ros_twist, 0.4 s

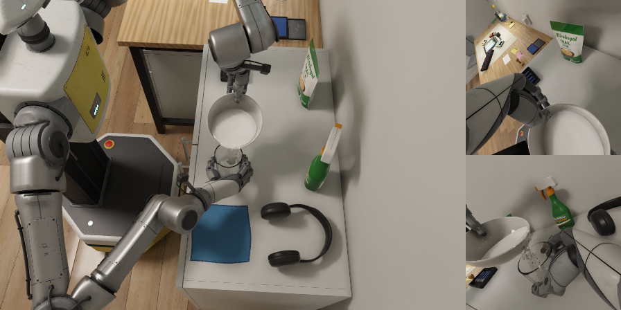R 514 -158 58, 0 91 -42, 100 0 0, 69, tips 12 8 134, 25 93 136, 7 94 135, -11 92 131. L 533 -25 182, -5 -29 -95, -17 -94 30, 1, tips 17 -43 133, 24 -61 135, 6 -60 135, -11 -59 131. Camera 541 -616 976, -2 46 -89, 100 5 1

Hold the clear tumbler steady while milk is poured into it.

right_twist: {linear: {x: 0.000, y: 0.000, z: 0.000}, angular: {x: 0.00, y: 0.00, z: 0.00}}
right_gripper: {position: 0.053}
right_thumb: {thumb_x: 0.000, thumb_y: 0.000, thumb_z: 0.000}
right_index: {index_x: 0.000, index_y: 0.000, index_z: 0.000}
right_middle: {middle_x: 0.000, middle_y: 0.000, middle_z: 0.000}
right_ring: {ring_x: 0.000, ring_y: 0.000, ring_z: 0.000}
left_twist: {linear: {x: 0.001, y: -0.003, z: 0.002}, angular: {x: 0.05, y: 0.01, z: 0.00}}
left_gripper: {position: 0.000}
left_thumb: {thumb_x: 0.000, thumb_y: 0.000, thumb_z: 0.000}
left_index: {index_x: 0.000, index_y: 0.000, index_z: 0.000}
left_middle: {middle_x: 0.000, middle_y: 0.000, middle_z: 0.000}
left_ring: {ring_x: 0.000, ring_y: 0.000, ring_z: 0.000}
